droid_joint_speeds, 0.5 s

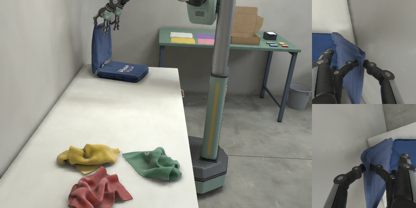R joints 108 17 -124 77 -48 -9 -28, 774 -124 1175, 59 0 -81, -81 0 -59, 2, tips 0 -4 143, 23 89 140, 0 16 145, -23 78 145. L joints 105 13 -119 73 -53 -12 -27, 774 90 1177, 60 1 -80, 80 1 60, 3, tips 0 5 144, 23 -78 145, 0 -15 145, -23 -78 145. Torso joints 927. Base. Camera -194 2203 1625, 21 -89 -41, -97 -25 5

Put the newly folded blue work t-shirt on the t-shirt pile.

[-0.03, 0.10, -0.02, 0.35, 0.00, -0.28, 0.16, 1.00, 0.000, 0.000, 0.000, 0.000, 0.000, 0.000, 0.000, 0.000, 0.000, 0.000, 0.000, 0.000, -0.01, 0.11, -0.06, 0.38, 0.04, -0.24, 0.20, 1.00, 0.000, 0.000, 0.000, 0.000, 0.000, 0.000, 0.000, 0.000, 0.000, 0.000, 0.000, 0.000, -0.001, 0.000, 0.000, 0.000]
